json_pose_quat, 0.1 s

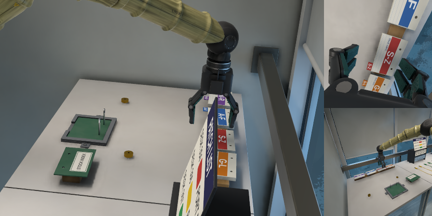R 883 -182 95, -1 -1 -100, 100 -9 -1, 95. Base. Camera 699 -1526 698, 3 92 -39, 100 -1 6
{"arm": {"position": [0.883, -0.182, 0.095], "rotation": [0.001, -0.738, -0.675, 0.009], "gripper": 0.095}, "base": [0.000, 0.000, 0.000]}

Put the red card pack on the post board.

{"arm": {"position": [0.908, -0.187, 0.082], "rotation": [-0.003, -0.737, -0.675, 0.007]}}
